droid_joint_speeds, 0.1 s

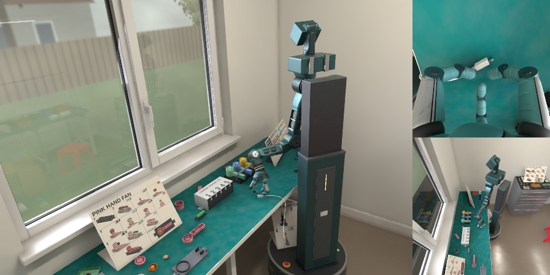R joints -90 5 81 38 -95 76, 14 315 778, 1 2 -100, 97 23 2, 24, tips 0 -21 136, 18 10 136, -18 10 136. Torso joints 764. Base. Camera -1454 923 1803, 91 -19 -37, -24 -97 -10

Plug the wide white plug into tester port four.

[-0.02, 0.16, -0.26, 0.02, -0.02, 0.02, 0.83, 0.000, 0.000, 0.000, 0.000, 0.000, 0.000, 0.000, 0.000, 0.000, 0.000, 0.000, 0.000, 0.00]
